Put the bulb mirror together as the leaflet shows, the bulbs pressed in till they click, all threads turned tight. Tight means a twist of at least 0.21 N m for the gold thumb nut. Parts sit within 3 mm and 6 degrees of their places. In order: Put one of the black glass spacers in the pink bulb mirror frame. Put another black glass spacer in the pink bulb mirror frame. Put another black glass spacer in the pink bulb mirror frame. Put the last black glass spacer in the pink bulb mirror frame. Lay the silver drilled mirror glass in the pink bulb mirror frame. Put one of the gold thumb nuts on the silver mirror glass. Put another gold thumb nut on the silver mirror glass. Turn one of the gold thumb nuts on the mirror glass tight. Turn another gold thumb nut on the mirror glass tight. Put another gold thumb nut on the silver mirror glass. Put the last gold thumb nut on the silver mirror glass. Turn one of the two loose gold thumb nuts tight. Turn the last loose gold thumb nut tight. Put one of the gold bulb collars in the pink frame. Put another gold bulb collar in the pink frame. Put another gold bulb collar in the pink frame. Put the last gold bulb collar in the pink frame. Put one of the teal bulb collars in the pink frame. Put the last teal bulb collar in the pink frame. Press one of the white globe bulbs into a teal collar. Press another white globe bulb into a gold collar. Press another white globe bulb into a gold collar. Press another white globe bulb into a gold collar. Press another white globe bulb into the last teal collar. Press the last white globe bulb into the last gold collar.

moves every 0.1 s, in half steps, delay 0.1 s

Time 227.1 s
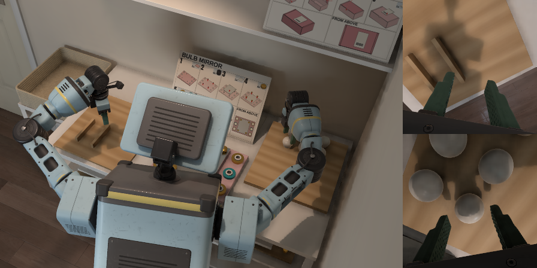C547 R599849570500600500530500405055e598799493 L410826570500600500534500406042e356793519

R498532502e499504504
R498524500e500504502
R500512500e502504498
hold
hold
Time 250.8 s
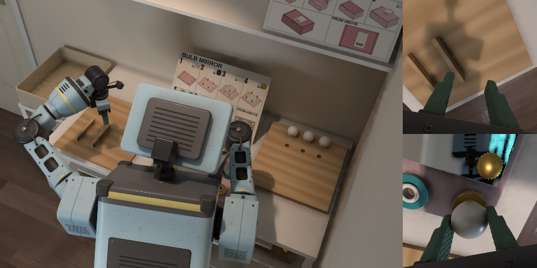C547 R464851540500600500505500400044e538795521 L410826570500600500534500406042e356794520

R500522500
R498524500
hold
hold
R498510498
R498500498
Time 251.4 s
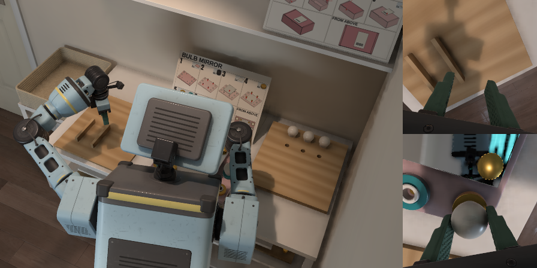C547 R464852540500600500505500400044e538796521 L410826570500600500534500406042e356794520

R498496498
hold
hold
hold
R500500500500500500500
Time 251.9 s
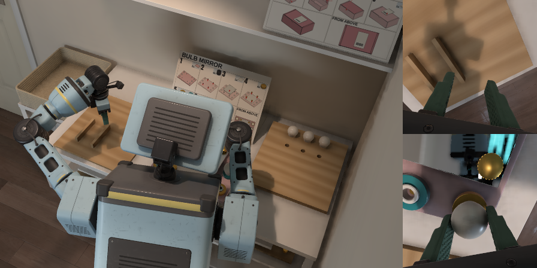C547 R464852540501600499505499400044e538796521 L410826570500600500534500406042e356794520

hold
hold
hold
R500500500500500500511
hold
hold
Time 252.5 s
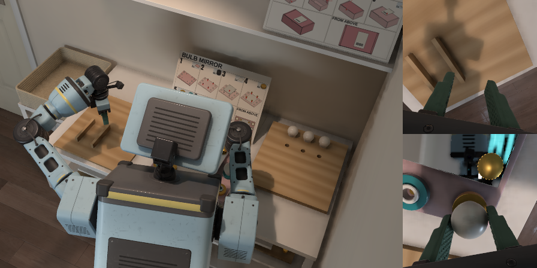C547 R464852540501600499505499400052e538796521 L410826570500600500534500406042e356794520

hold
R500498500
R502480500502500502500
R508456501
R538446505502498498500
R569446512501496494500
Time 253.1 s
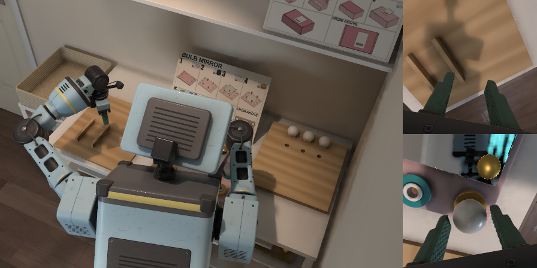C547 R465847540500600500505500400055e539793521 L410826570500600500534500406042e356794520

R599464517499494494500
R617484519499494494500
R626498520501494494500
R626500520501494494500
R626500520499494492500
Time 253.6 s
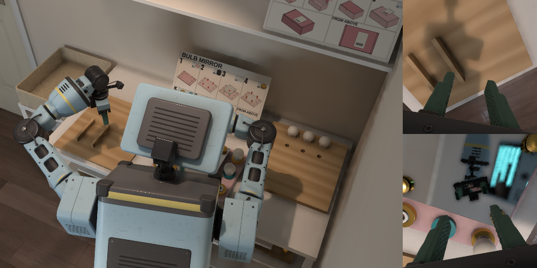C547 R492839545505600501510501400055e560790516 L410826570500600500534500406042e356794520

R626500520499494492500e582496461
R626500522501494492500
R626498522501494494500
R623498526501494494500
R622498535501494494500
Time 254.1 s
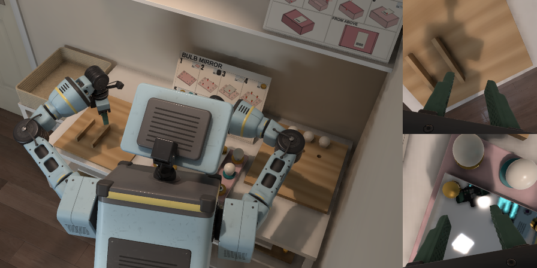C547 R526839550511599502516500401055e583790506 L410826570500600500534500406042e356794520

R619498541501494492500
R617500550501494492500
R614500554501494494500
R614500554503494493500e512500490
R614498556502494491500e505494493
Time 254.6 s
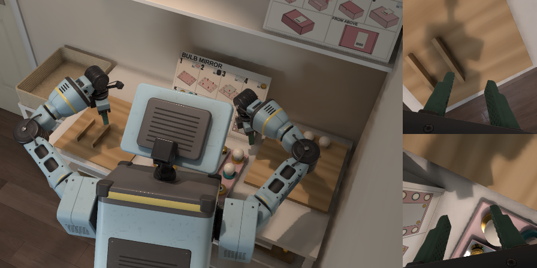C547 R558839562516599503521500402055e593793498 L410826570500600500534500406042e356794520

R614498558502494491500
R612498559503492493500
R612498559503492493500
R601500555503494493500
R588504547503496493500
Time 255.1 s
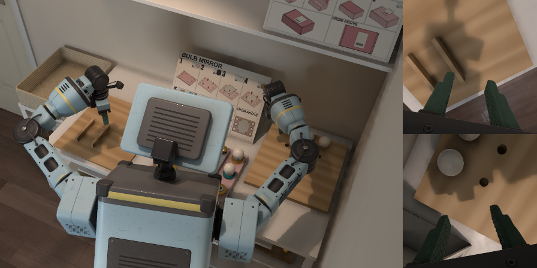C547 R590839577521598506528500404055e592793499 L410826570500600500534500406042e356794520

R568512536503496493500
R545520526
R523516516502498498500
hold
hold
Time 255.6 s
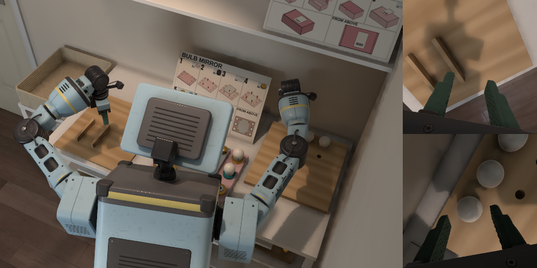C547 R606842586524597508530500405055e584795505 L410826570500600500534500406042e356794520

hold
R500510502
R500522502
R500536502
R501544504
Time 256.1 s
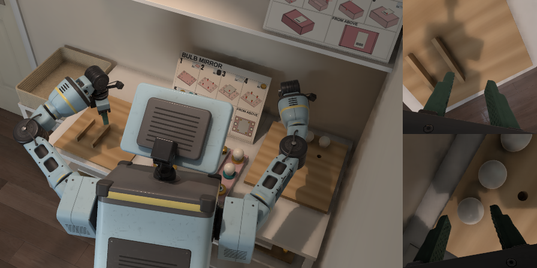C547 R606844586525597508531500405055e585796505 L410826570500600500534500406042e356794520

R500546502
R500540502
R500534500
R500524500
R500514500
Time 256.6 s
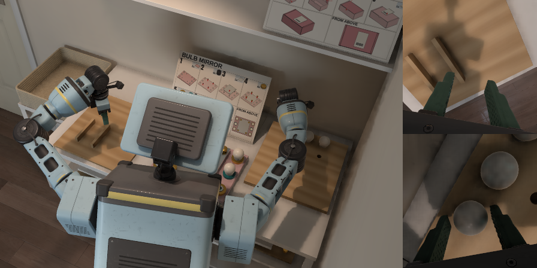C547 R606855587525597508530500405055e585802506 L410826570500600500534500406042e356794520

hold
hold
hold
R500498500500500500460
R500498500500500500460
R500500500500500500460
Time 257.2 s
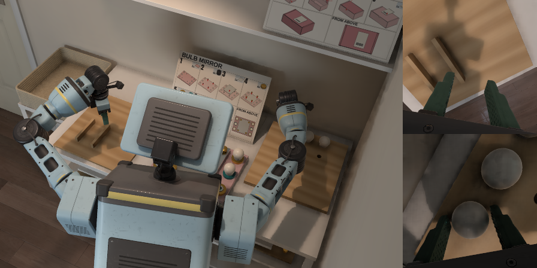C547 R606857587525597508530500405052e585803506 L410826570500600500534500406042e356794520

R500500500500500500490
R500500500500500500490
R500500500500500500490
R500488500
R500466498
R492442489
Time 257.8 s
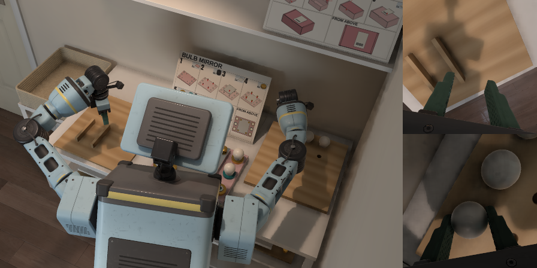C547 R606855587525597508530500405044e585802506 L410826570500600500534500406042e356794520

R481424473
R467432453
R456460437
R450482428
R442494417e548488440
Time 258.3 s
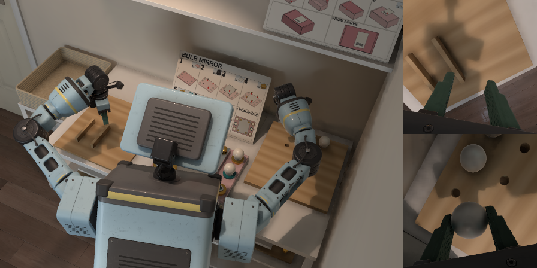C547 R598840575525596509531501405044e595794496 L410826570500600500534500406042e356794519

R432500405
R426502398
R426502398
R421502403
R416502408
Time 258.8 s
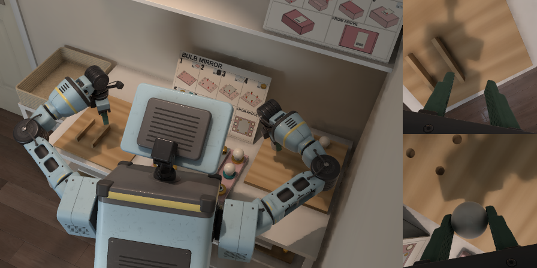C547 R580839550526596509531501405044e606793481 L410826570500600500534500406042e356794520

R409502415498500502500e503494493
R402502422e492486510
R396502430
R394502432
R392500432
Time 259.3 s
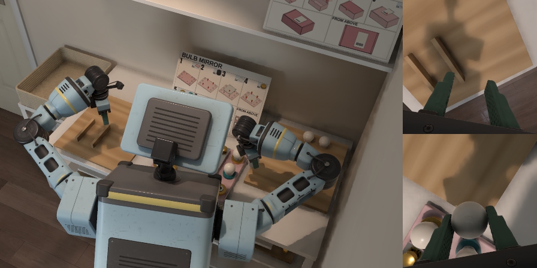C547 R554839528525596509531501405044e606791481 L410826570500600500534500406042e356795520

R394502434e450474558
R401504439
R413508447
R434516459
R454522472
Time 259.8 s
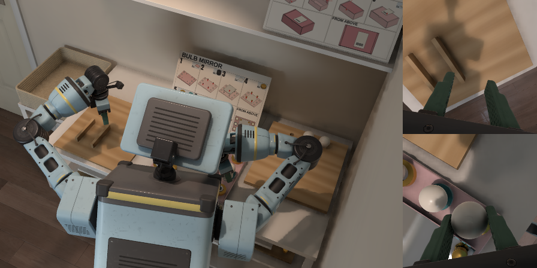C547 R529840512525596509531500405044e593786496 L409826570500600500534500406042e356794520

R475516484
hold
R498502498
hold
hold
R500512502
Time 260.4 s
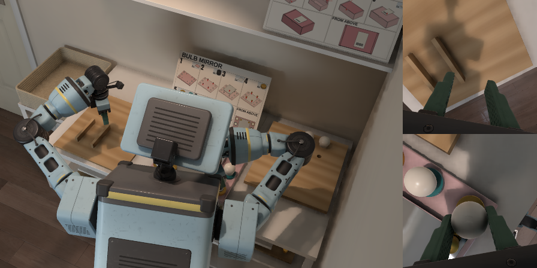C547 R525843509525597508531500405044e587786501 L410826570500600500534500406042e356794520

R501526506
R501530504
R500526502
R500522500
R500520498
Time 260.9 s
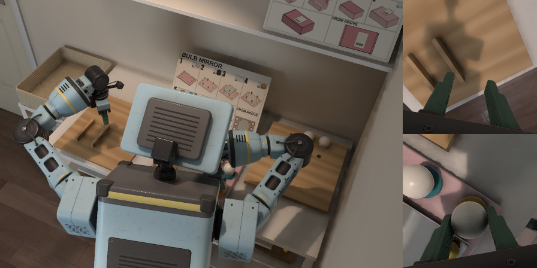C547 R525849510525597508531500405044e587790502 L410826570500600500534500406042e356794520

R500518500
R500516500
R500518500e500506502
R500524500e500506502
R500524500
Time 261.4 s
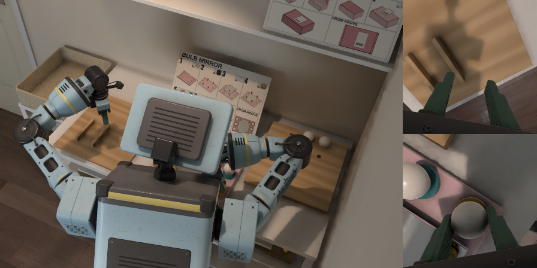C547 R525852510526596508531500405044e587791502 L410826570500600500534500406042e356794520

hold
hold
R500510500
R500500500
R498496500
hold
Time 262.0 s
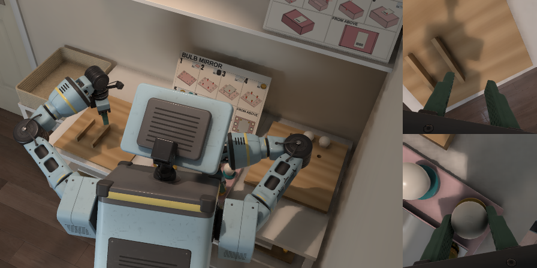C547 R525852510526596508531500405044e587791502 L410826570500600500534500406042e356795520

hold
hold
R500500500500500500500
hold
hold
hold
R500500500500500500511
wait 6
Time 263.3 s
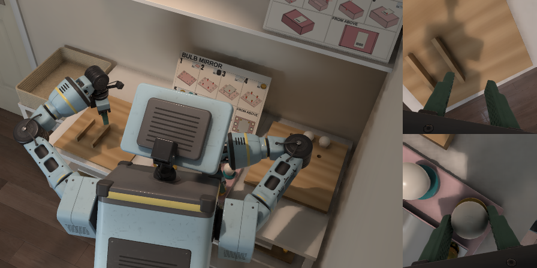C547 R525852510525596508531500405054e587791502 L410826570500600500534500406042e356794520

hold
R500498500
R502480502
R507456505
R528446521500498502500
R554446539500496502500
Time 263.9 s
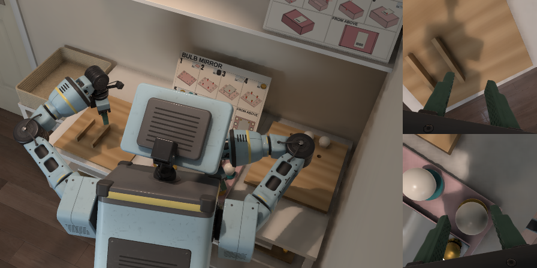C547 R526846511525596509531500405055e588789501 L409826570500600500534500406042e356794520

R577464555498494500500
R593486566500492498500
R600498571500492498500e549516444
R603500573500492500500e541514448
R603500573500492500500e531514458
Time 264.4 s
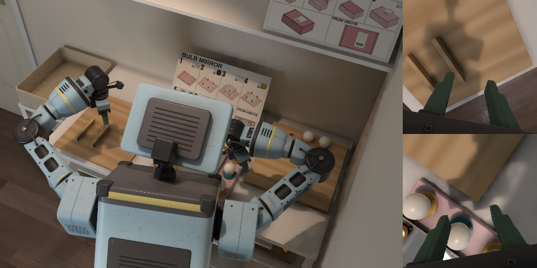C547 R549839528524597509537500407055e602790487 L410826570500600500534500406042e356795520

R600500571500492498500
R601500573502492498500
R603500575502492498500
R603500573502492500500
R601500573502492500500
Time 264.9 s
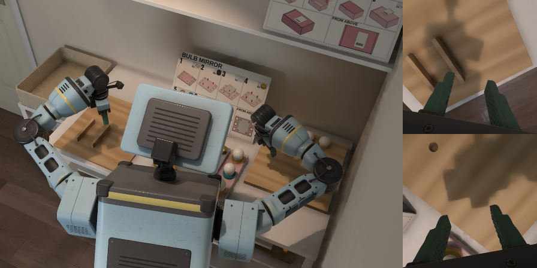C547 R577839547523597511544500410055e608793479 L410826570500600500534500406042e356795520

R599500573502492498500
R599500573502492498500e486496523
R601500575502492498500
R601498575502492498500
R592502569500492498500
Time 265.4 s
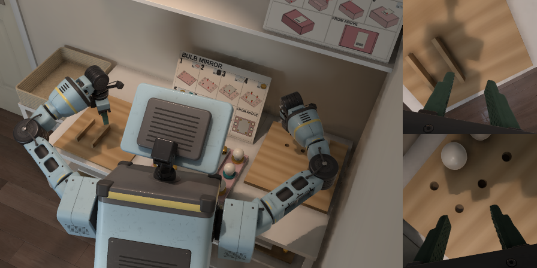C547 R605839566522597513550500413055e605794483 L410826570500600500534500406042e356794520

R580504561502494498500
R559512546502496498500
R540520531502496498500
R520518519
R506508509
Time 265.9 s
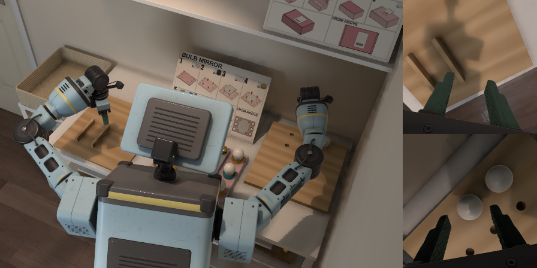C547 R622842578522597514554500416055e596796495 L410826570500600500534500406042e356795520

hold
hold
hold
R500510502
R500522502
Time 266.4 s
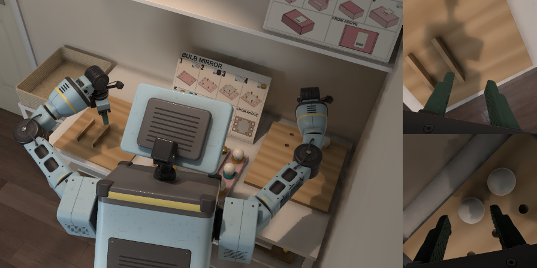C547 R622843579522596514554500416055e595796496 L410826570500600500534500406042e356795520

R500534502
R500542500
R502544500
R502540500
R500534500
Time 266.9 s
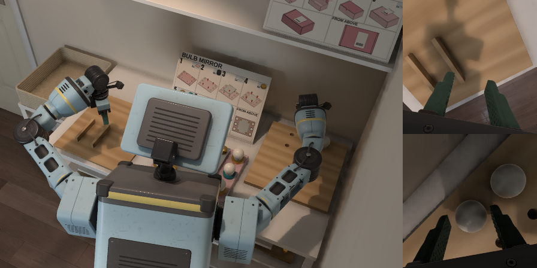C547 R623852579522596514554500416055e596801496 L410826570500600500534500406042e356795520

R498524500500500502500
R498512500
R500504500
hold
hold
R500500500500500500460
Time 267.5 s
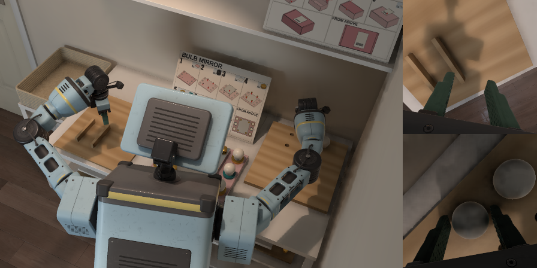C547 R622857579522597514554500416055e596803496 L410826570500600500534500406042e356795520

R500500500500500500460
R500500500500500500460
R500500500500500500490
R500500500500500500490
R500500500500500500490
R500488500
R500466500
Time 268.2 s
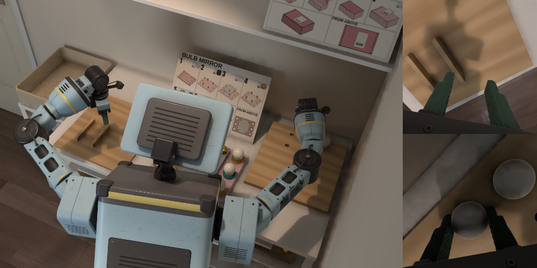C547 R622857579522597514554500416043e596803496 L410826570500600500534500406042e356795520

R490440500
R473424497
R446430494
R413456490
R390482486
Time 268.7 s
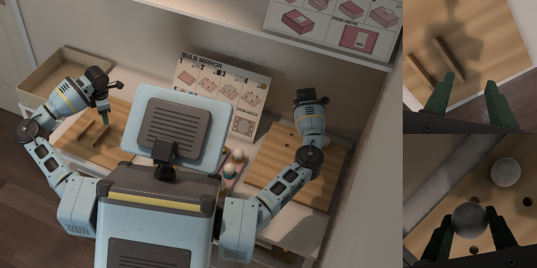C547 R616842579522597514554501416043e597796495 L410826570500600500534500406042e356795520

R381496485e503488495
R379500485e492486501
R379502485
R379504483
R381502485
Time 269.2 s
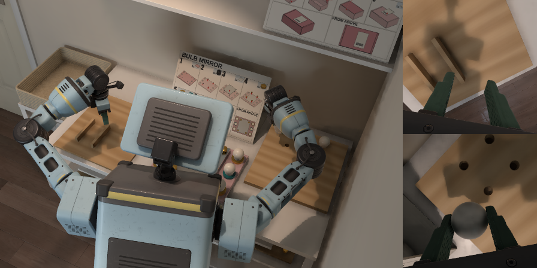C547 R585839575522597514554500416043e597793494 L410826570500600500534500406042e356794520

R381500485
R381500485500500500500
R379502485
R381502485e448490538
R383502485e442488539
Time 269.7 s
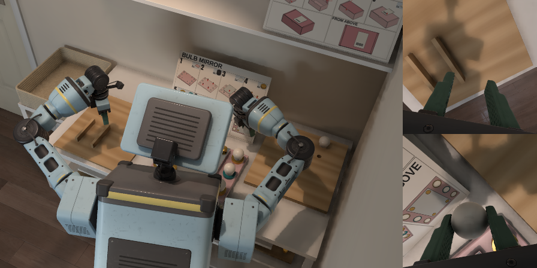C547 R552840571522596514554500416043e587792503 L410826570500600500534500406042e356794520

R381500485e438490538
R381500485
R382500487
R381502485
R381500485
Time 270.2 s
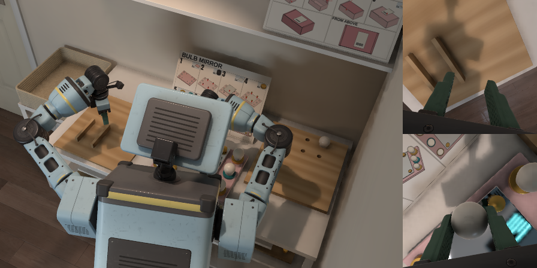C547 R520840566522597514554500416043e569790513 L410826570500600500534500406042e356794520

R384500487
R382500487
R388502486
R400504488502500502500
R421510490
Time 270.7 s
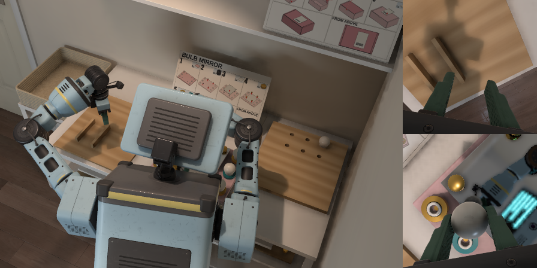C547 R488840563522597513554499416043e544790520 L409826570500600500534500406042e356794520

R446518492
R469518496
R488510500
hold
R502500500
